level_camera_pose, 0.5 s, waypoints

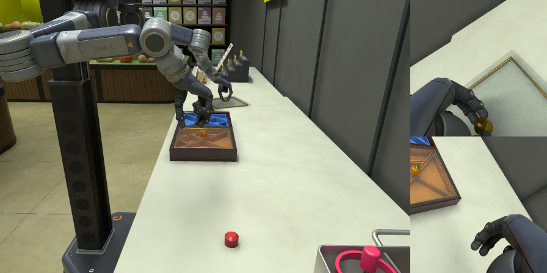R -34 247 737, -7 100 -5, 83 9 55, 36, tips 15 21 124, 24 72 125, 6 72 125, -10 40 66, -22 39 60. L 120 417 1687, 5 100 2, -93 6 -35, 16, tips 15 -33 124, 23 -64 125, 6 -64 125, -10 -41 61, -21 -40 55. Base. Camera 445, 0 36 93, 100 -1 0
R491562434493600495583509555036t500500500i500500500m500500500r500500500l500500500 L530604672505600502407506465016t500500500i500500500m500500500r500500500l500500500 B500500500

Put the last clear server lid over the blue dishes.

R492562434493600495583509555036r500500499 L530600672505600502407506465001t502480493i498511497m500510496r499498495l499499496 B500501500
